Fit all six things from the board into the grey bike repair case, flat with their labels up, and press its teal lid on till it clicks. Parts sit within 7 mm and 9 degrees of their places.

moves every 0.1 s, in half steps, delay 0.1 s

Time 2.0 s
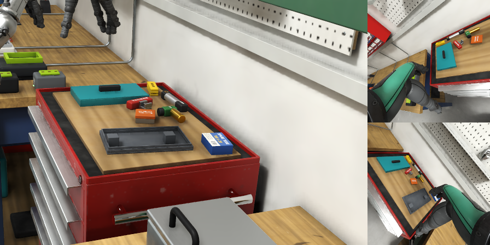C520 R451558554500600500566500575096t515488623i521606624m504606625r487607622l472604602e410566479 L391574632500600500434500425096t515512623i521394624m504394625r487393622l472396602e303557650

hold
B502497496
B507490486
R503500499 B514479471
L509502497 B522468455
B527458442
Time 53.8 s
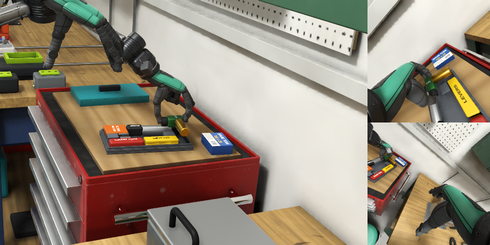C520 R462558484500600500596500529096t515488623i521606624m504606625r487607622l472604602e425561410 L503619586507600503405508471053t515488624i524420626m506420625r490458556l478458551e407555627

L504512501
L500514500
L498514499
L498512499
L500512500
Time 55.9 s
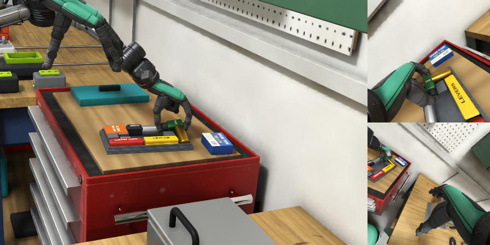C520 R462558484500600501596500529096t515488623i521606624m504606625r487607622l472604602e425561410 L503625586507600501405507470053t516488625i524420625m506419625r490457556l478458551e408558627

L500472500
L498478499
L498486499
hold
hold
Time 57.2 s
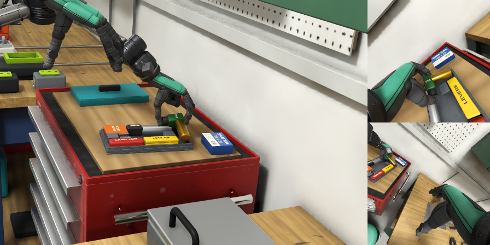C520 R462558484500600500596500529096t515488623i521606624m504606625r487607622l472604602e425561410 L503621587507600501405507470053t515488625i524420626m506419625r490457556l478458551e407556627

L501500504470500501500
L498502506466500502500
L499502504466500502500e480520523
L499502504470498501500
L501500504479498500500
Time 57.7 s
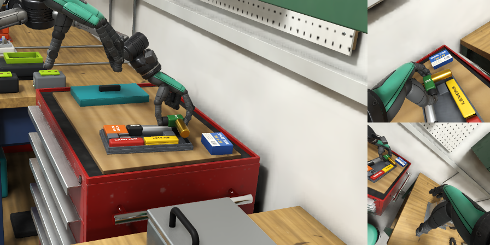C520 R462558484500600500596500529096t515488623i521606624m504606625r487607622l472604602e425561410 L503621586506597477405498469053t515488625i524420626m506419625r490457556l478458551e402562633

L499500502487500500500
hold
L500498500498500499500
L500500500
hold
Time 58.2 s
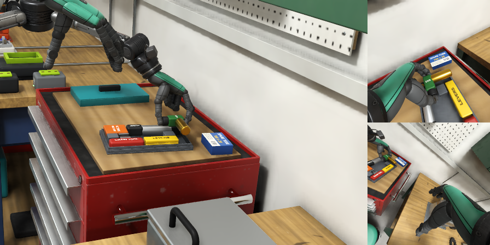C520 R462558484500600500596500529096t515488623i521606624m504606625r487607622l472604602e425561410 L503621587506593464405494469053t515488625i524420626m506419625r490457556l478458551e401564635

hold
hold
L498502499
L496506499
L498512499
L498516499
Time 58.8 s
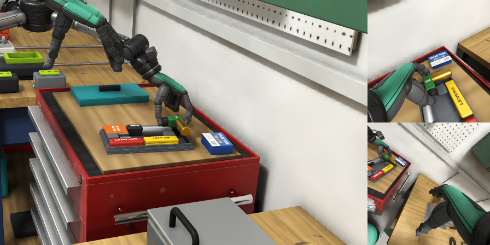C520 R462558484500600500596500529096t515488623i521606624m504606625r487607622l472604602e425561410 L503622587506593464405494469053t515488625i524420626m506419625r490457556l478458551e401564635

L500518500
L500516500
L500514500
L499510502
L499510504498500499500
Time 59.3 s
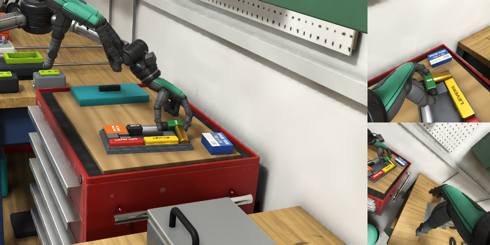C520 R462558484500600500596500529096t515488623i521606624m504606625r487607622l472604602e425561410 L503625586506593464405494469053t515488625i524420626m506419625r490457556l478458551e401565635

L498512506
L498514506
L496516505
L497522503
L499526504
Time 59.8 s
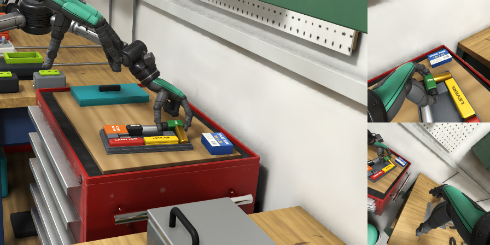C520 R462558484500600501596500529096t515488623i521606624m504606625r487607622l472604602e425561410 L503626587508593464405496469053t516488625i525420626m507420625r490457556l478458551e400566636

L499530502501500504500
L497534501e506500495
Le506500495
hold
hold
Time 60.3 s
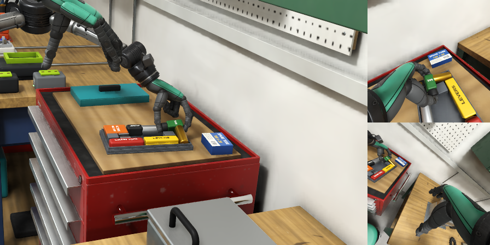C520 R462558484500600501596500529096t515488623i521606624m504606625r487607622l472604602e425561410 L503626587509593464405498470053t515488625i525421625m507420623r490457556l478458551e401565635

hold
hold
L497516503
L497502503
L497490501
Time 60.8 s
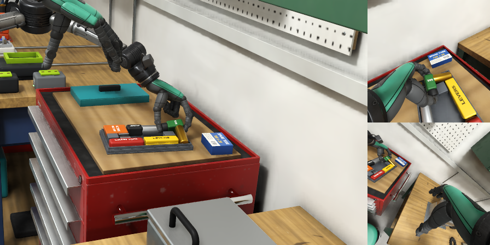C520 R462558484500600501596500529096t515488623i521606624m504606625r487607622l472604602e425561410 L503626587509593464405498470052t514488625i525420625m507421623r490457556l478458551e400565635

L497480501i498510499
L497478501
hold
L498494499i498513498
hold
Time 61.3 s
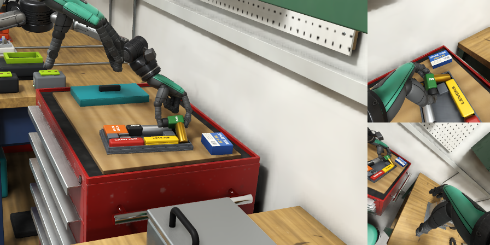C520 R462558484500600500596500529096t515488623i521606624m504606625r487607622l472604602e425561410 L503623587506593464405495469049t513485624i525418626m506425624r490457556l478458551e400564635

hold
hold
hold
hold
L500498500490498499500
L499500502480498496500
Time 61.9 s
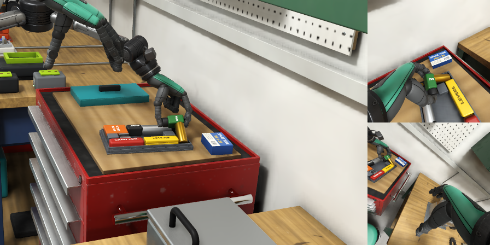C520 R462558484500600500596500529096t515488623i521606624m504606625r487607622l472604602e425561410 L503623587506593464405494469048t513486624i524418625m506426624r490457556l478458551e400564635

L499502504472496495500
L497502503466496496500
L499502504462496494500
L498504506462496494500
L499504504463496492500
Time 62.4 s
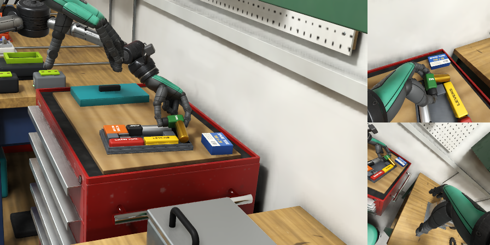C520 R462558484500600500596500529096t515488623i521606624m504606625r487607622l472604602e425561410 L503623586510583446406490468048t513485624i524418625m506426624r490457556l478458551e396570639

L499502504463496492500
L499502504468496494500
L499502504476496495500
L498500499487498496500
L498500499492500498500
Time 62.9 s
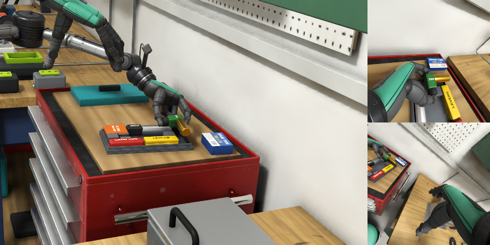C520 R462558484500600500596500529096t515488623i521606624m504606625r487607622l472604602e425561410 L503623586516563424406486469048t513485624i524418625m506426624r490457556l478458551e391579642

L499498497e497496501
hold
hold
hold
hold
L500504500499500504500
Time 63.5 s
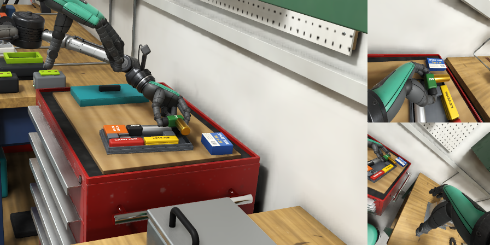C520 R462558484500600500596500529096t515488623i521606624m504606625r487607622l472604602e425561410 L503623586517559421406486469048t513485624i524418625m506426624r490457556l478458551e391579643

L501508498496502505500
L501514498
L500518500
L500524500
L498528499
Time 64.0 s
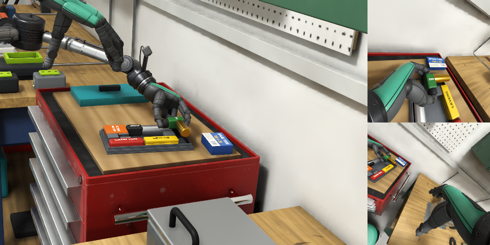C520 R462558484500600500596500529096t515488623i521606624m504606625r487607622l472604602e425561410 L503624586516558420406484470048t513485624i524418625m506426624r489458555l478458551e391580642

L498530499
L498532499496500505500i499511499
L497532501
L495534503
L495536503
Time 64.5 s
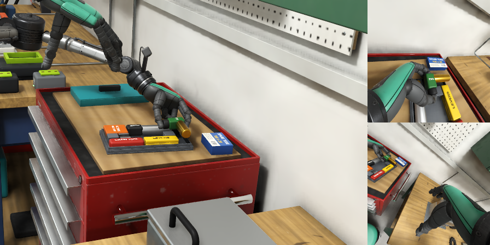C520 R462558484500600501596500529096t515488623i521606624m504606625r487607622l472604602e425561410 L503625586516560422406485469048t513485624i525418625m506426624r489458554l478458550e392580642

L496540501
L497544497
L495548494
L497552491
L497554491
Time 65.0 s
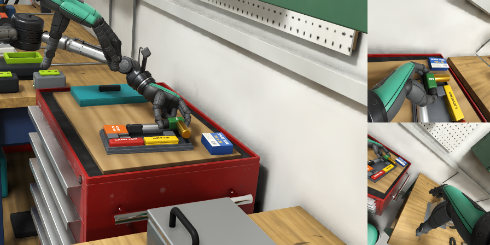C520 R461558484500600501596499529096t515488623i521606624m504606625r487607622l472604602e425561410 L503625588518560422406487468048t513485624i525418625m506426624r489459553l478458550e391581642

L495556490
hold
hold
L495542488
L495530488
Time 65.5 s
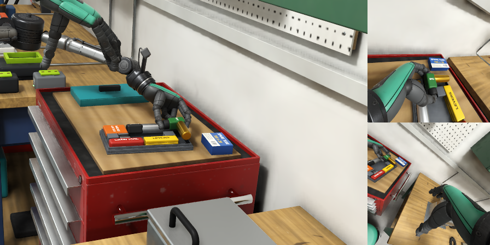C520 R461558484500600501596499529096t515488623i521606624m504606625r487607622l472604602e425561410 L503625588518561423406488468047t513485624i525418625m506427624r489459553l478458550e392581642

L495518488
L495510488
L497508491
L498508493
hold
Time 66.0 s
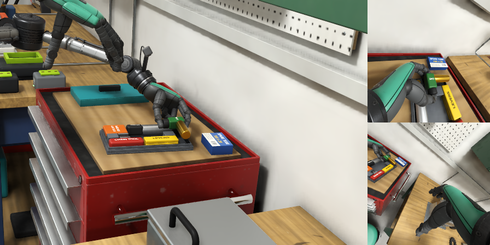C520 R462558484500600501596500529096t515488623i521606624m504606625r487607622l472604602e425561410 L503624587516560421406484469047t513485624i525418625m506427624r489458555l478458551e391580642

hold
L498510499
hold
hold
L496516499490498499500
L496520501484498499500
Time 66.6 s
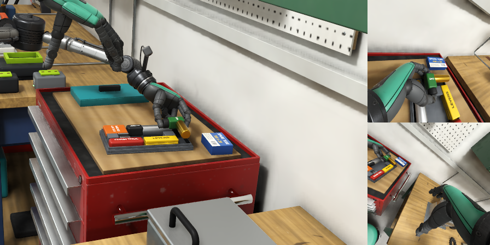C520 R462558484500600500596500529096t515488623i521606624m504606625r487607622l472604602e425561410 L503624586515559421406484470047t513485624i525418625m506427624r489458555l478458551e391581642

L494522500485498500500
hold
L497530497
L497536497
L495538496
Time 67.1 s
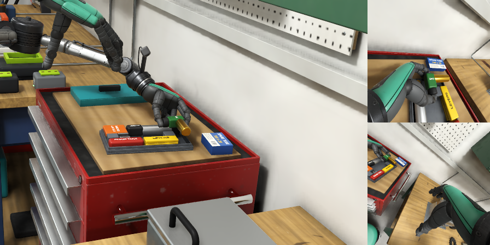C520 R462558484500600501596500529096t515488623i521606624m504606625r487607622l472604602e425561410 L503624587518554418406485469047t513485624i525418625m506427624r489458555l478458551e390583642

L495540496
L494540498
L494542498
L493544496
L495546490
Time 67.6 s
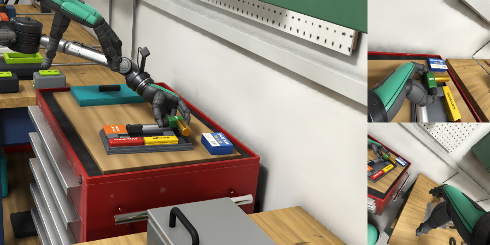C520 R461558484500600501596500529096t515488623i521606624m504606625r487607622l472604602e425561410 L503624588519555419406486469047t513485624i525418625m506427624r489458554l478458550e390583643

L495552490
L495556488
L495560488
L495564488
L493564487
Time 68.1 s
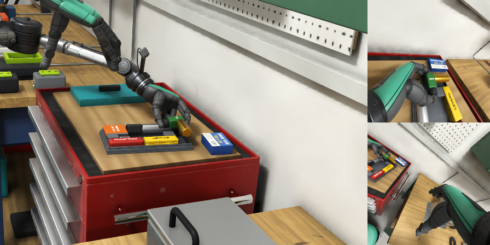C520 R461557484501600501596499529096t515488623i521606624m504606625r487607622l472604602e425561410 L503625588520556419406487468047t513485624i525418625m506427624r489459553l478458550e390584642

hold
L510506503499500502500
hold
hold
hold
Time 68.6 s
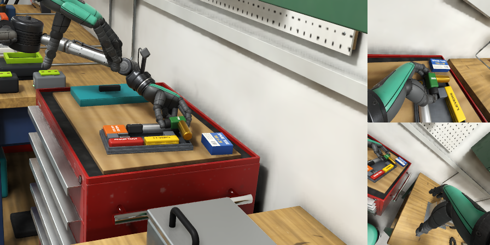C520 R462558484500600500596500529096t515488623i521606624m504606625r487607622l472604602e425561410 L505625589520559422406489467047t514484625i525417625m506428624r490458555l478458551e390582642

hold
hold
hold
L499500497
L498494499
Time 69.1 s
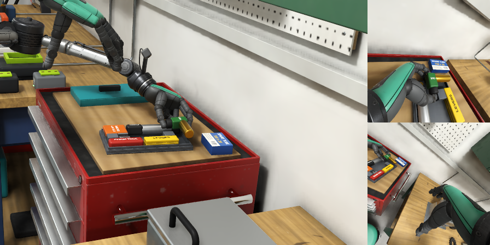C520 R462558484500600500596500529096t515488623i521606624m504606625r487607622l472604602e425561410 L505625589520557420406488468047t515484625i525417625m506428624r490457556l478458551e390583642

L498484499
L499472502
L498464508503500499500
L495464517505502497500t504485498
L487474536509502497500
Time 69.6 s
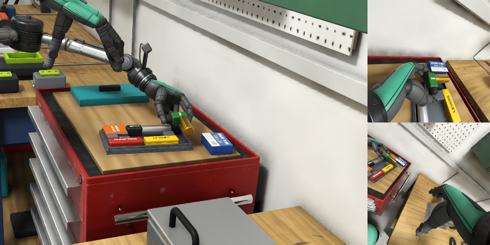C520 R462558484500600500596500529096t515488623i521606624m504606625r487607622l472604602e425561410 L505622589520556420406487468046t513484624i525417625m506428624r490457556l478458551e390582643

L481486555513502498500
L477492566517502499500e471488514
L477496568518502497500e471488514
L477498568518502497500
L477502568518504497500
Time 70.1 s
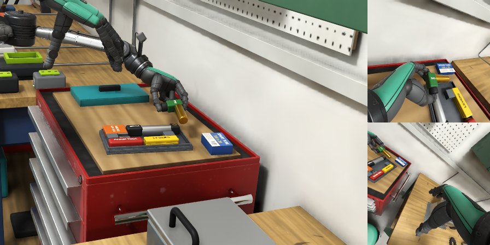C520 R462558484500600500596500529096t515488623i521606624m504606625r487607622l472604602e425561410 L500617602520565427405493468046t514484625i525417625m506428624r490457556l478458551e383579646

L479496569516504497500
L477502566516502497500
L480514557515502498500
L484528545515502498500
L490542526511502497500
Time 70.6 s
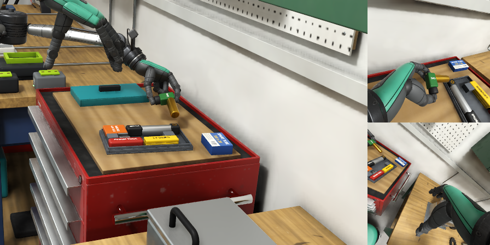C520 R462558484500600500596500529096t515488623i521606624m504606625r487607622l472604602e425561410 L495619619520575437405500470046t514484625i525417625m506428624r490457556l478458551e376579648

L496548511507502498500
L500542500
L501528498502500501500
L499520497e503498499
L499518497
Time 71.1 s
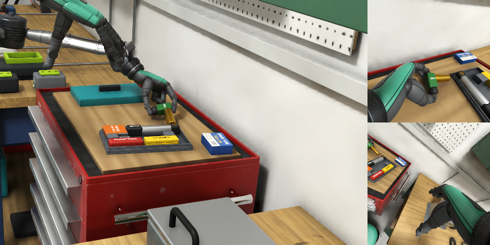C520 R462558484500600500596500529096t515488623i521606624m504606625r487607622l472604602e425561410 L494628623520578441404503471047t514484625i525417625m506428624r490457556l478458551e376582648

L500512500
hold
hold
Lt502489499i498510500
Lt501496500i499503500
Lt500501500i500499500m500499500
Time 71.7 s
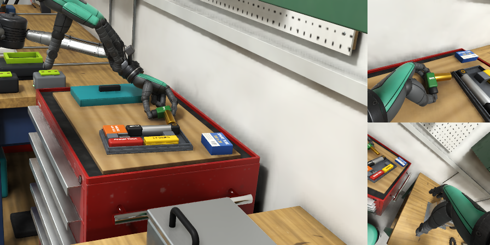C520 R462558484500600500596500529096t515488623i521606624m504606625r487607622l472604602e425561410 L494630623520578441404503471047t515484625i525417625m506427624r490457556l478458551e376582648

Lt500501500i500499500m500498500
Lt500502500i500498500m500497500
Lt500502500i500498500m500496501
Lt500506500i500495500m500490501r500501501l500501501
L500502500t500511500i499490500m500480502r500501502
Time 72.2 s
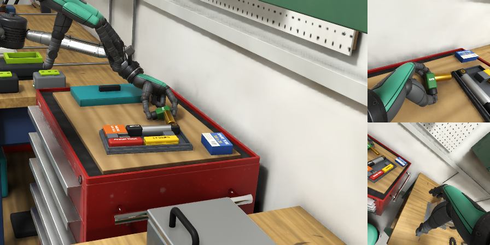C520 R462558484500600500596500529096t515488623i521606624m504606625r487607622l472604602e425561410 L494631623520578441404503471051t515487625i525414625m506427623r490457556l478458551e376582648

Lt500514499i499489500m500472501r500502506l500501504
Lt500510500m500473500r500501504l501502505
Li499498500m500479499r501503504l501501506
Li499502500r501502503l501500503
Li500503500m499496500r500501503l500500503
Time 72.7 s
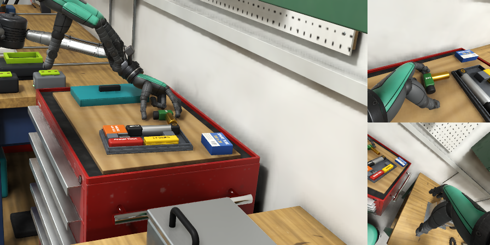C520 R462558484500600500596500529096t515488623i521606624m504606625r487607622l472604602e425561410 L493631623520578441404503471088t514502625i524402625m507396624r490460561l478461556e376582648

Lt500497500i500501500r500499503
Lt501483501i500507501m499512502r500498501l501500500
Lt502469500i499514502m500521502r500499498l501499497
Lt502468497i499516501m500523501
Lt499515499i500494499m499505500r500500502l500500502
